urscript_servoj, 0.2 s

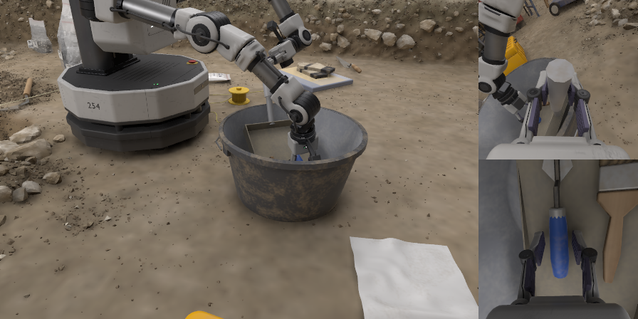R joints 85 8 33 20 -54 38, 710 -285 86, 3 27 -96, -85 -50 -17, 41. L joints 110 -19 74 83 -87 7, 537 -110 332, -38 -90 -23, -78 44 -45, 25. Torso joints 15. Camera 802 -1205 623, -26 83 -49, 95 30 0
servoj([1.4906, 0.1434, 0.5748, 0.3488, -0.9443, 0.6663]) # right
rq_move(147) # right
servoj([1.9279, -0.3376, 1.2933, 1.4404, -1.5176, 0.1239]) # left
rq_move(187) # left
set_torso([0.015])

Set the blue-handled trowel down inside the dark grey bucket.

servoj([1.5194, 0.1458, 0.6179, 0.3467, -0.9295, 0.6607]) # right
servoj([1.9265, -0.3374, 1.2908, 1.4361, -1.5185, 0.1319]) # left
rq_move(255) # left
